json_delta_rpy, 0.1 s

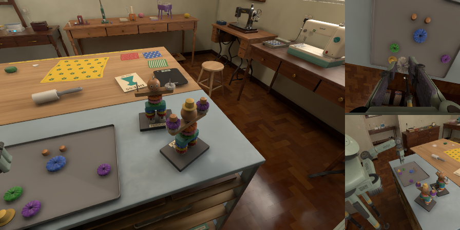R 618 222 1008, 0 0 -100, 3 -100 0, 30. Base. Camera 231 -40 1337, 67 -37 -64, -48 -88 0

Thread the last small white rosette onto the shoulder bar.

{"arm": {"position": {"x": 7.5, "y": -23.5, "z": 14.5}, "rotation": {"roll": 0.1, "pitch": -0.4, "yaw": 2.9}, "grip": 0.21}}
